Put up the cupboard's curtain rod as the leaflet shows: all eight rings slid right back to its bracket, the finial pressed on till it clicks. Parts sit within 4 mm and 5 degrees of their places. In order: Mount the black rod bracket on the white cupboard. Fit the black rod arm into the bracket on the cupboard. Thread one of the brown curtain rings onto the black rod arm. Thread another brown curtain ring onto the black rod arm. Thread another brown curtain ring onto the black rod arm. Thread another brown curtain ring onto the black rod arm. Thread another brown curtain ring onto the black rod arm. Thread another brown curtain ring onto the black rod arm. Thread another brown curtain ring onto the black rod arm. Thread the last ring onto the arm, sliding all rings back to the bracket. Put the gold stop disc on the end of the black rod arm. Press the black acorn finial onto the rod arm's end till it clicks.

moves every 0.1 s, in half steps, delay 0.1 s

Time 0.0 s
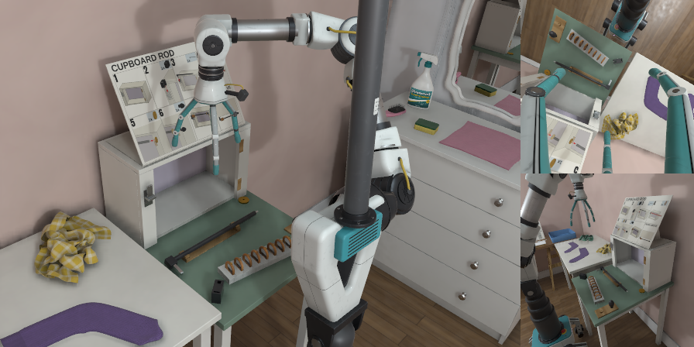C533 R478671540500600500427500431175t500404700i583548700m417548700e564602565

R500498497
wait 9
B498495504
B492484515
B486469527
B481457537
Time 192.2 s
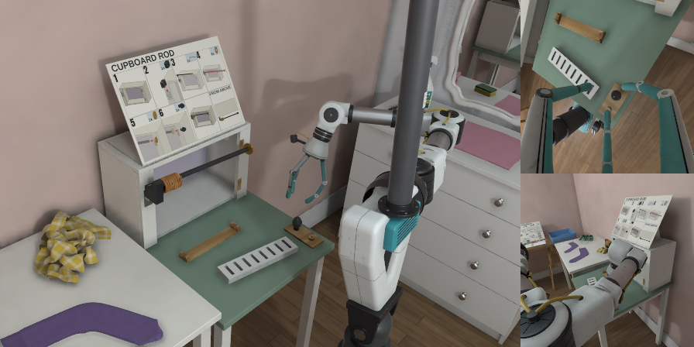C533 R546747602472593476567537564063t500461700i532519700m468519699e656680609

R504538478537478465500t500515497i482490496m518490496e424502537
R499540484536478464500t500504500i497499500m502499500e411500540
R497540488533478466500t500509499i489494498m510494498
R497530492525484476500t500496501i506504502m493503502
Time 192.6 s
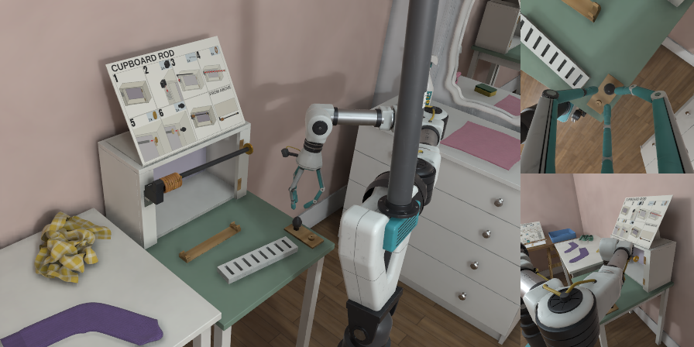C533 R549754600491599492563511577039t500472699i521513698m478513698e645680615

Rt500497501
R501504497i507504502
hold
hold
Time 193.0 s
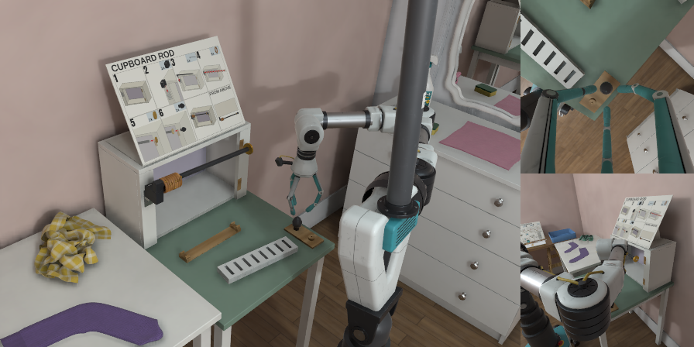C533 R549757600499600501559500580048t500470700i526515700m474515699e636681618

R499516496499500498500
R501534494
R501548494
R501550494
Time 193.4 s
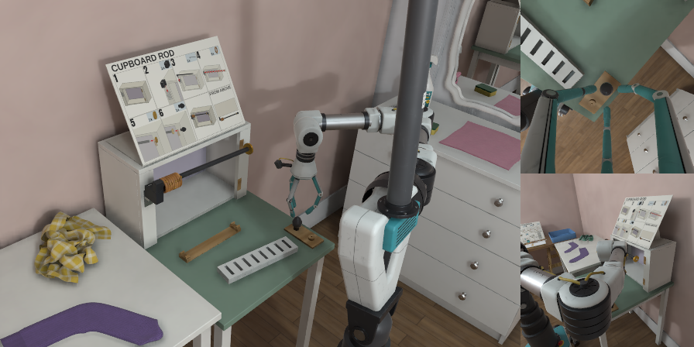C533 R549760600500600500559500581048t500470700i526515700m474515699e635681618

R501544494
R501540494
R499534496
R501530497
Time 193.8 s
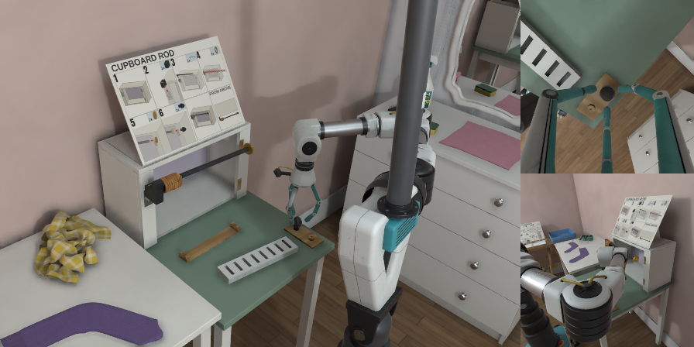C533 R549768599500600500559500580048t500470700i526515700m474515699e635683618

hold
hold
R501502497
hold
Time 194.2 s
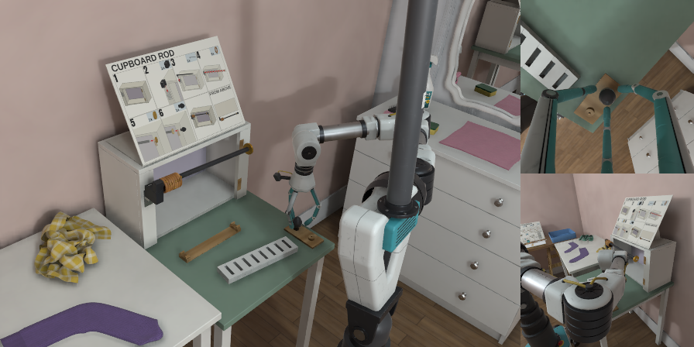C533 R549771599500600500559500580048t500470700i526515700m474515699e634685618

hold
hold
Rt500503500i497498500m502499500
Rt500505500i496497500m504498500
Rt500505500i496497500m504498500
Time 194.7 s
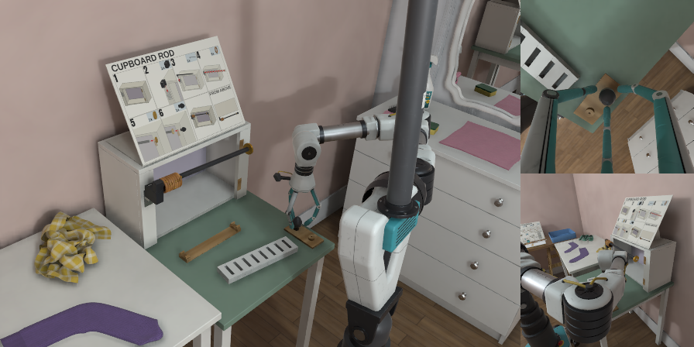C533 R549771599500600500559500580045t500472700i524514700m475514699e634685618

Rt500505500i495497500m504498500
Rt500505500i495497500m504498500
Rt500505500i495497500m504498500
Rt500505500i495497500m504498500
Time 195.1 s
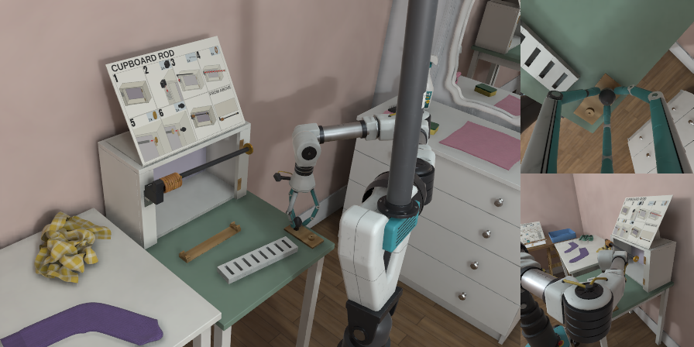C533 R549771599500600500559500580032t500478700i519511700m480511699e634685618

Rt500501500i498499500m501500500
Rt500513495i483490493m516491494
Rt500526490i468481484m531482486
Rt500534485i458475476m542476478
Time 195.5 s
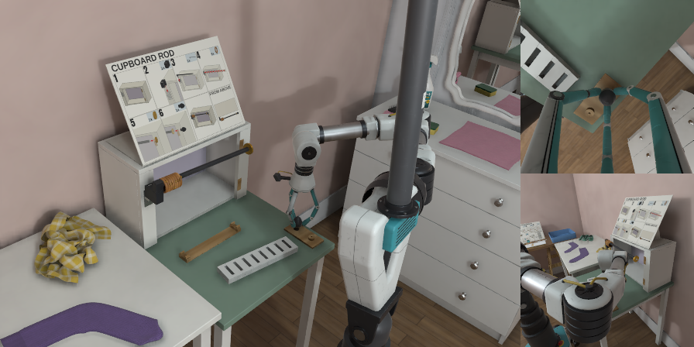C533 R549771599500600500559500580028t500481699i517510699m481511699e634685618

Rt500532486i459476477
Rt500531487i459476478
Rt500530488i459475478m542475478
Rt500523492i468479484m534479484
Rt500520493i471481486m530481486
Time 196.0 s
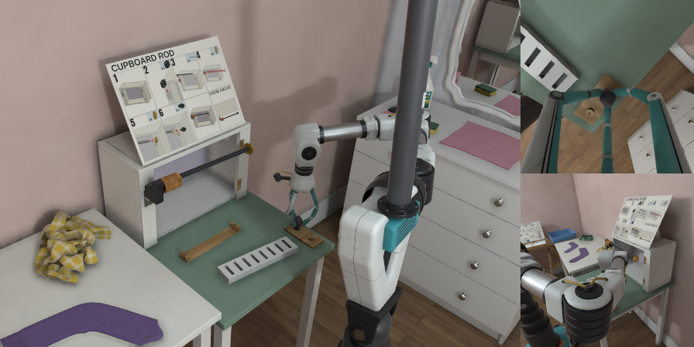C533 R549771599500600500559500580026t500483698i516510699m482511699e634685618

hold
R501494497i470482487m530482487
R501486497
R502472499
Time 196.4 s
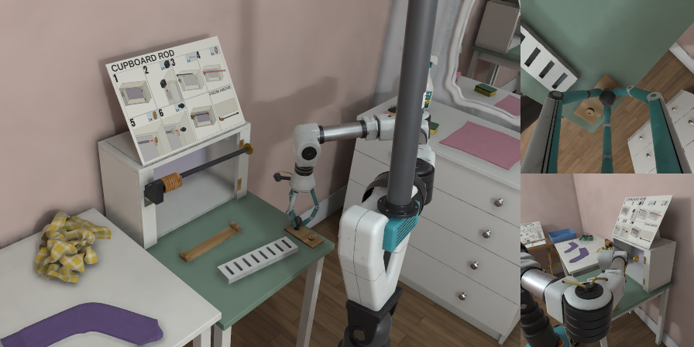C533 R549771599500600500559500580026t500482698i516510699m481511699e634685618

R498452501
R497436507498502501500
R491426523490506507500
R488428539480510516500
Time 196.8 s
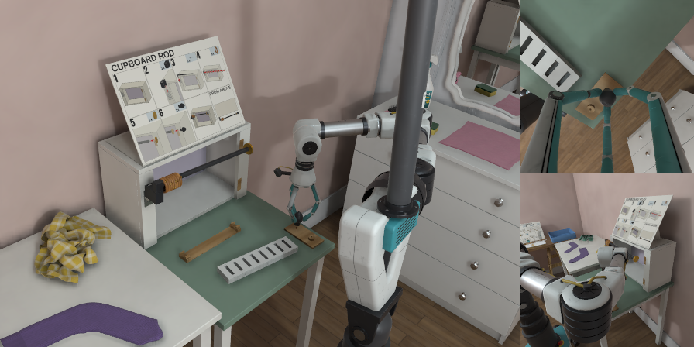C533 R549765600500600500560500580026t500482698i516510699m481511699e635683618

R482430556471512525500
R479434565466514528500
R476434572464514529500
R474436576462516530500t500520493m531483486
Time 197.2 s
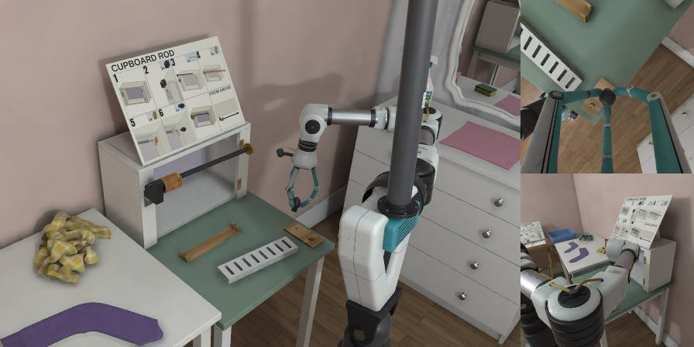C533 R546755606490599487563517576026t500482698i516510699m481511699e642681616

R474438576462516530500
R475440577461516528500t500522493i468481485m533482485
R474442576461514528500t500525491i464479482m537479482
R472444577461514528500t500522493i468482485m533481485
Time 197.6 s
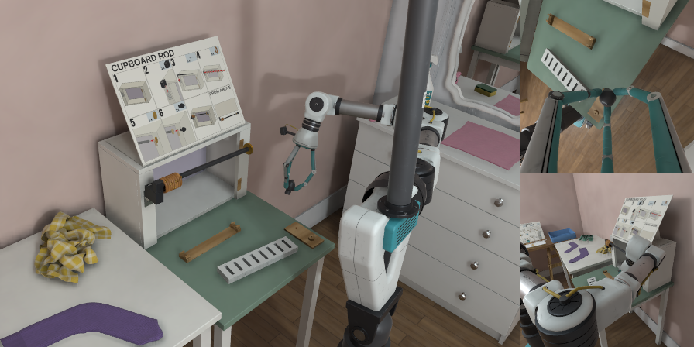C533 R540745617473591468565542564026t500482698i516510699m482511699e645681614

R470448578460514527500t500525491i464479482m537479482
R470450578460512527500t500528489i460477479m541477479e458510516
R468454574459512525500t500527490i462478481m539478481e447514519
R468456567459512525500t500522493i468482485m533482485
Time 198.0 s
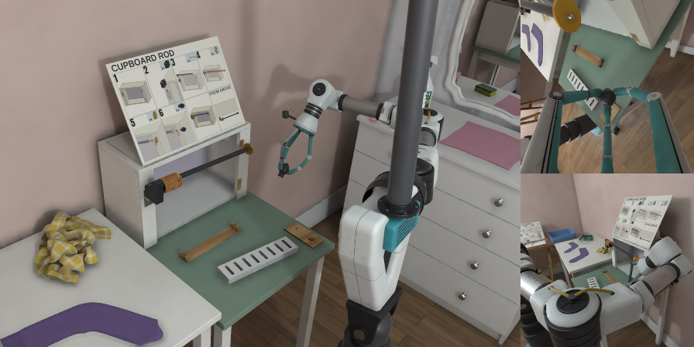C533 R535736629458577452561563548026t500482698i516510699m482511699e641683616

R468460556459512525500t500520493i470483486m531483486
R466466542458510523500t500522493i468482485m533481485
R463472527456508525500t500525491i464479482m537479482
R461476517455508523500t500520494i470483486m531483486
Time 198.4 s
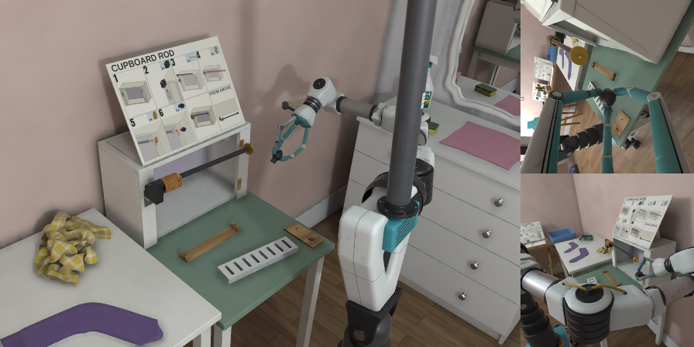C533 R529728638446558439554580528026t500482698i516510699m482511699e633686619

R460480508455508523500
R460482501455508523500
R461486495455506523500
R459486494454504521500
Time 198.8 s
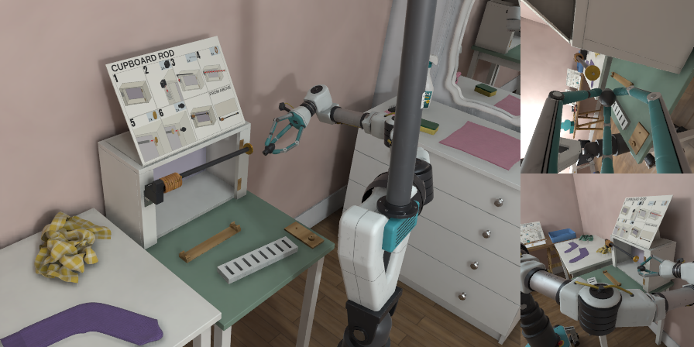C533 R522724640438534430544590504026t500482698i516510699m482511699e624693620

R458488492456504520500
R460488491457502519500
R470490491468502514500
hold
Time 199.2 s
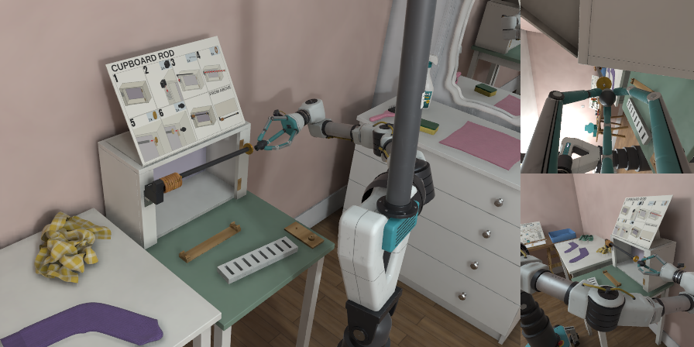C533 R515720639434509426534592481026t500482698i516510699m482511699e616701619

hold
hold
hold
hold
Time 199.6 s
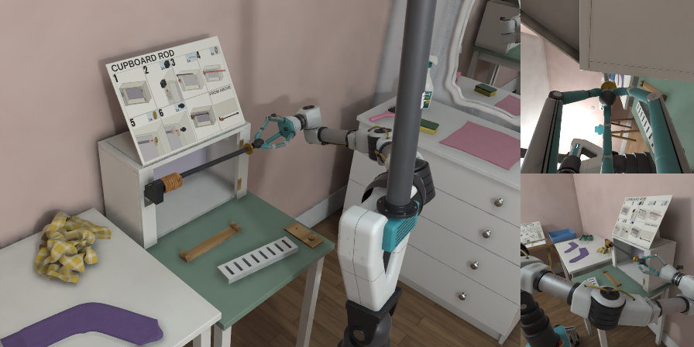C533 R513719639433501426530592474026t500482698i516510699m482511699e614704619

hold
hold
R501496494
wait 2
R499498491499500503500
R497502488498502504500
R494504484497502507500
R495504486497504507500
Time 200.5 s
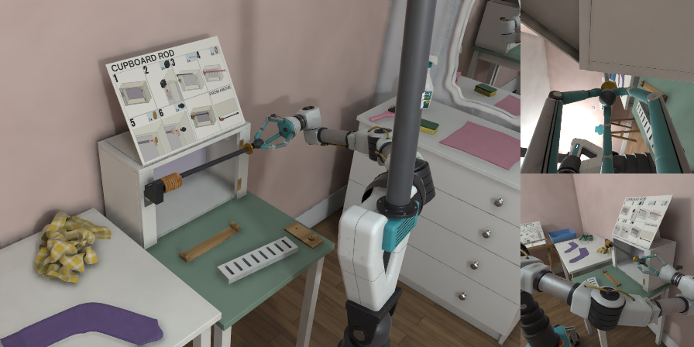C533 R513719638433500426529592473026t500482698i516510699m482511699e614704619

R495502489
hold
R499496496498500501500
hold
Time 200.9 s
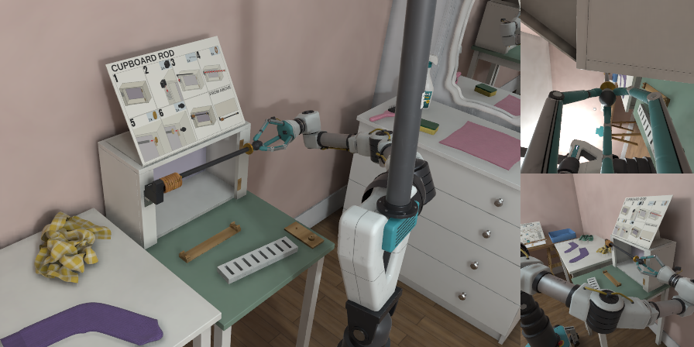C533 R512720637432497427526592472026t500482698i516510699m482511699e616705618

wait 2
R499498496
hold
R497498492502500499500
R496498491
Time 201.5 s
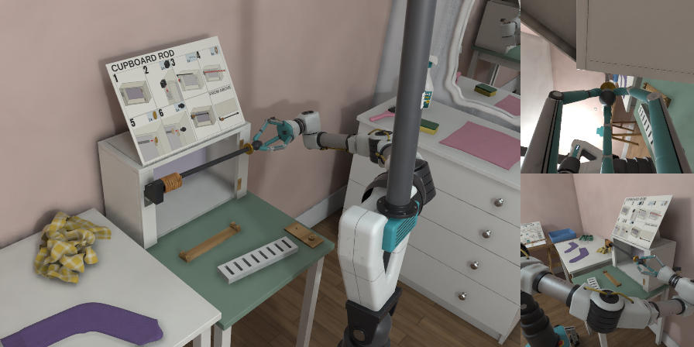C533 R512720637432496427526592471026t500482698i516510699m482511699e615706618

R495496489
R495496489
R496496491t499520494m532483486
R497496492
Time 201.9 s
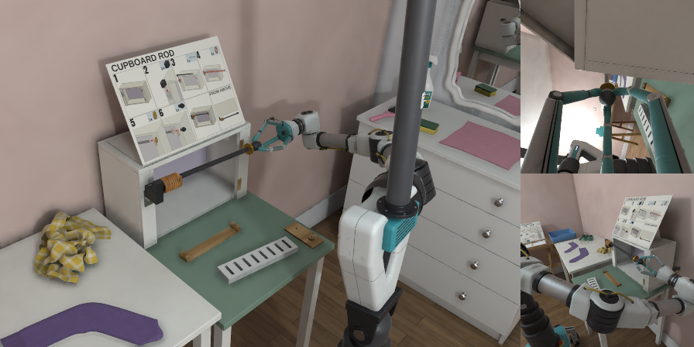C533 R511720636432497427527592472026t500482698i516510699m482511699e615706618

hold
hold
R497496492
R496496491
R494496487
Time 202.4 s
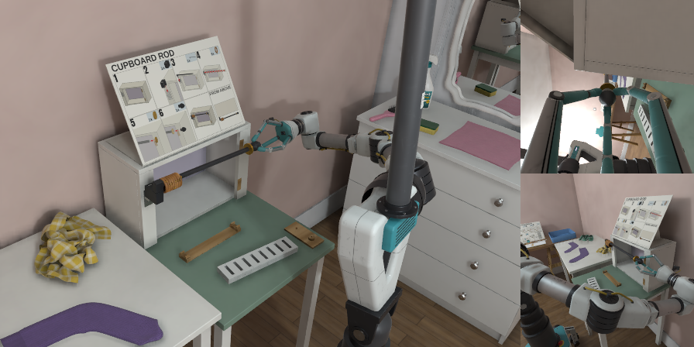C533 R510720636432497427527592472026t500482699i516510699m482511699e616706618

R493496486t499521493i467483485m534482484
R490496485t499525491i463481482m538480481
R488496482t499528489i460478479m541478478
R487496480t499529488i458477477m543477477
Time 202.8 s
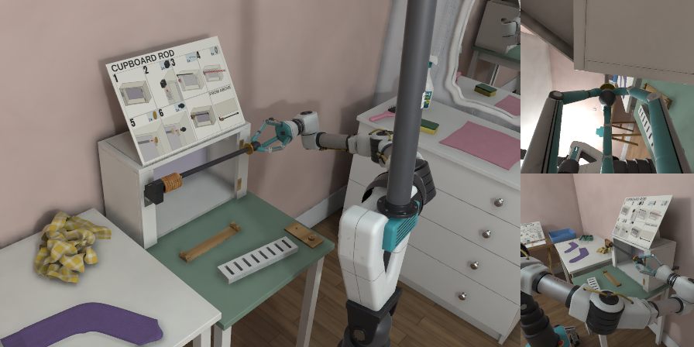C533 R510720635432497427527592472026t500482698i516510699m482511698e616706618

R485496478t499529489
Rm542477478
hold
hold
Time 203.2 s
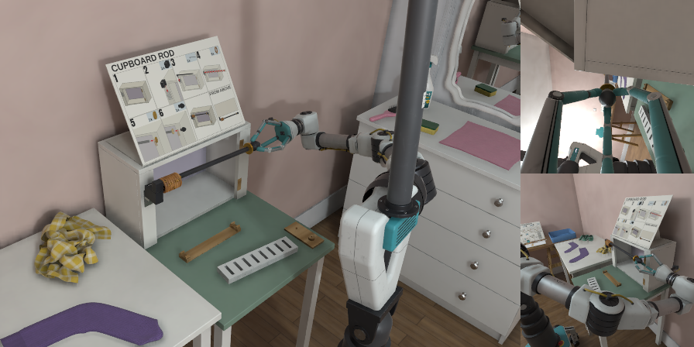C533 R509720635432497427526592471025t500482698i515510698m482511698e617705618

R491498487
R493498490
R497498495
R499498498
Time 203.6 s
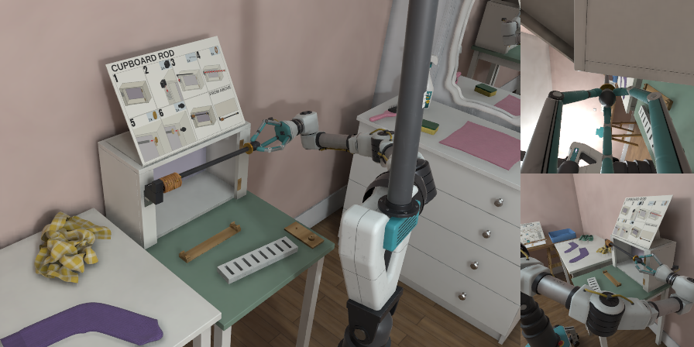C533 R509720635432497427526592471025t500482698i515510698m482511698e616705618

R502498503
R505496504
R505496504
Rt499525491i462479481m539479480
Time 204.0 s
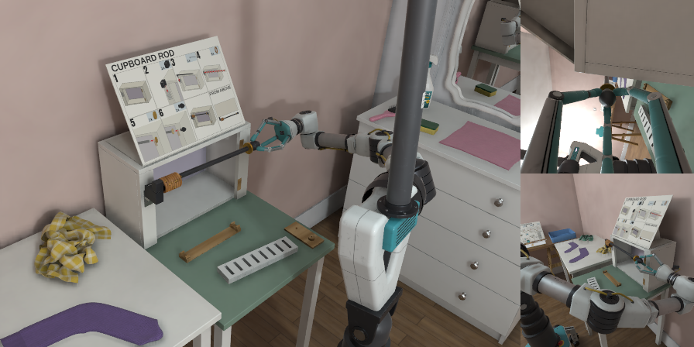C533 R509720636432497427527592472026t500482698i516510699m482511698e615706618

Rt499518495i470484487m532484486
Rt499522493i466482484m536482483
Rt499526491i462479481m540479480
Rt499529489i458477478m543477477
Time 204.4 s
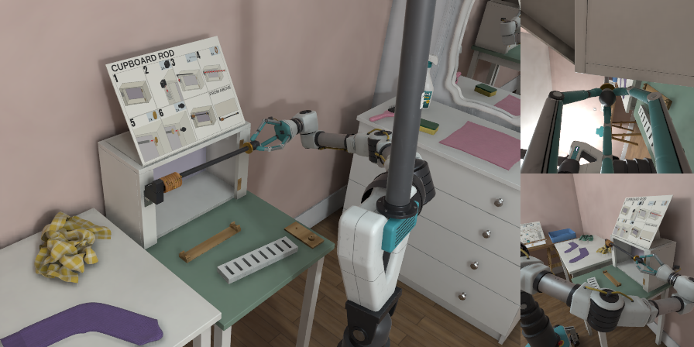C533 R509720636432497427527592472026t500482699i516510699m482511698e615706618

Rt499522492i467482485m534482485
Rt500508498i489494496m512494496
Rt500499500i501500500m499500500
Rt500499500i501501500m499501500
Rt500498500i501501500m499501500
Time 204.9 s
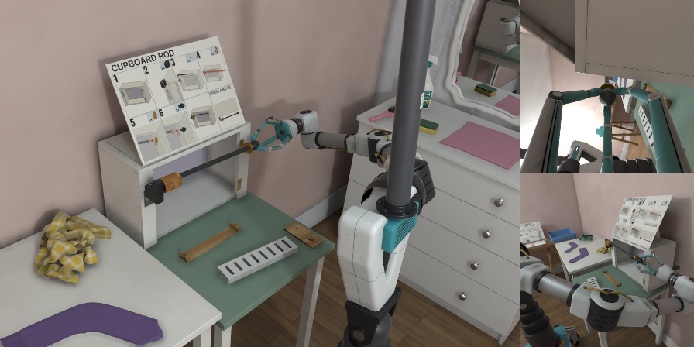C533 R510720636432497427527592472030t500480699i518511699m480512699e615706618

Rt500498500i501501500m499501500
Rt500494500i505503500m496502500
Rt500493500i507503499m494503500
Rt500494500
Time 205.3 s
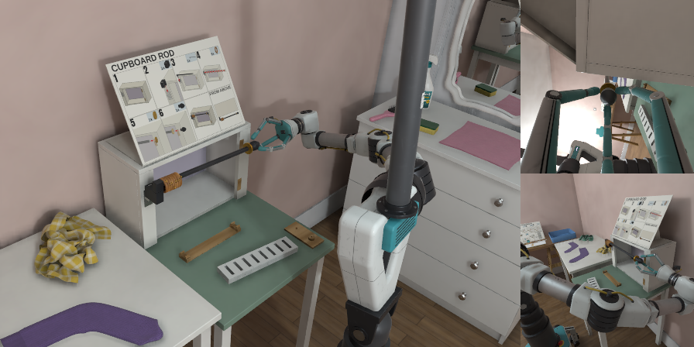C533 R510720637432497427527592472039t500475699i522514700m477514699e615706618

Ri502501500m499500500
R502498496t500499501i500500501
R507498503
R516498513
R530498526
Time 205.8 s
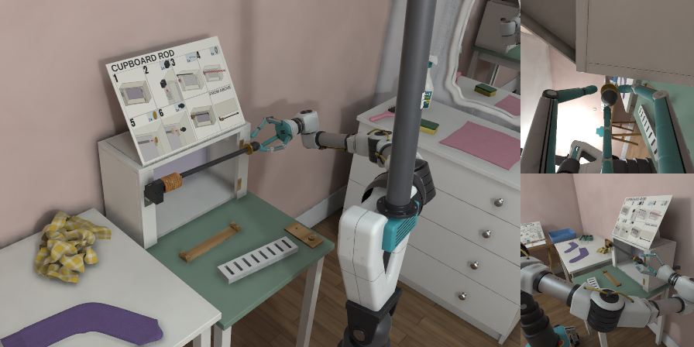C533 R510720637432497427527592472046t500471700i526515700m475515699e615706618

R542496537
R557496546
R566496547
R561498536
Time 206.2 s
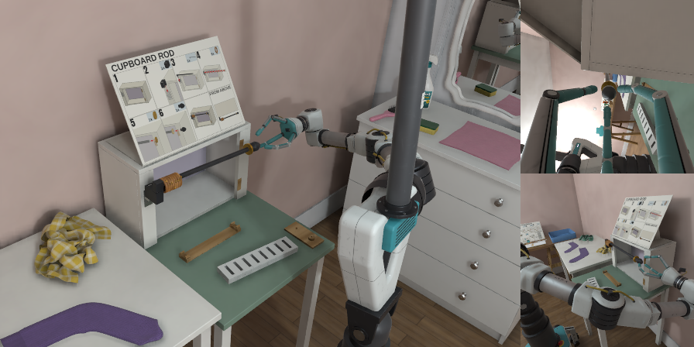C533 R516720643432497427527592472046t500471700i526515700m475515699e612706618

R546498522
R536496510
R529496507
R527496504
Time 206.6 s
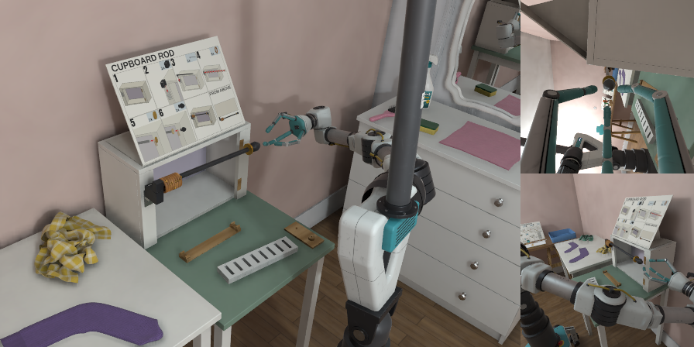C533 R524720649432497427527592472046t500471700i526515700m475515699e609707618

R523496502e471498500
R521496498500498500500e478482503
R524494500e484466506
R524496503500500500500e490468507
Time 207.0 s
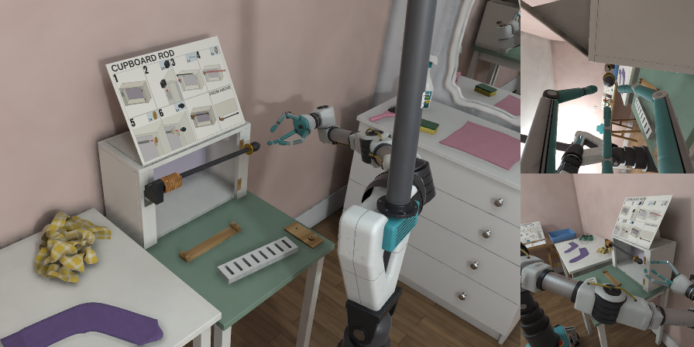C533 R528720650432497426527592471046t500471700i526515700m475515699e608705618

R518496502e492482503
Re492500498
hold
hold
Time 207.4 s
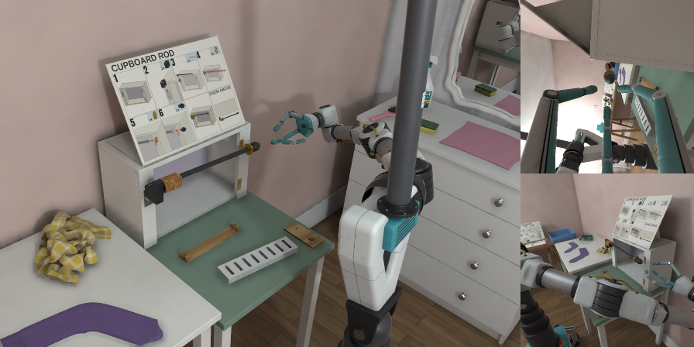C533 R530720652432497426527592471046t500471700i526515700m475515699e608700620

hold
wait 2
R502496489
hold
hold
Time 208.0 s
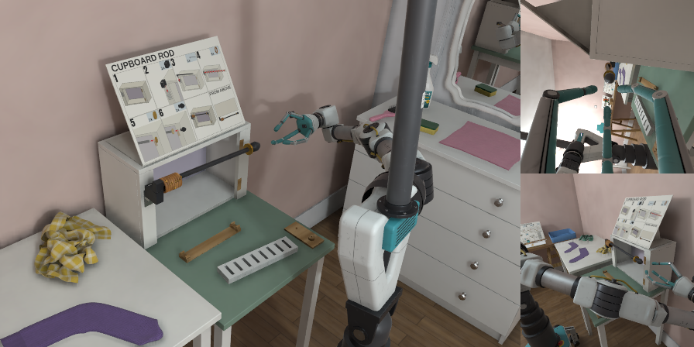C533 R531720652432497426527592471046t500471700i526515700m475515699e609700620

hold
hold
hold
hold
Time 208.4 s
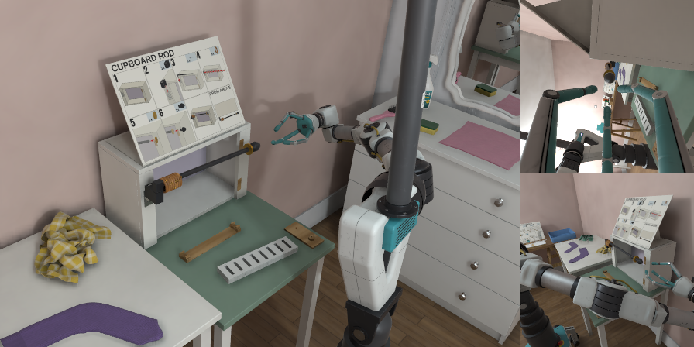C533 R531720652432497426527592471046t500471700i526515700m475515699e609700620

hold
hold
hold
hold
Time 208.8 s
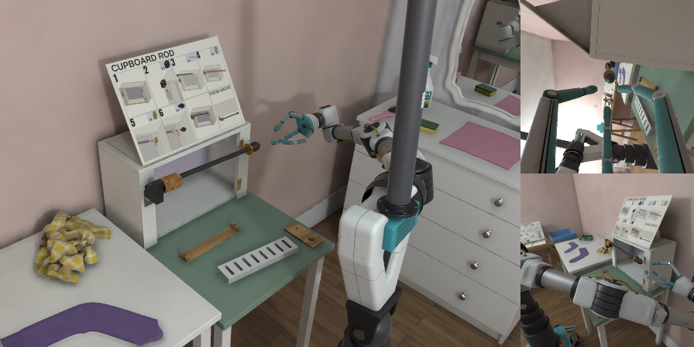C533 R531720652432497426527592471046t500471700i526515700m475515699e609700620

done
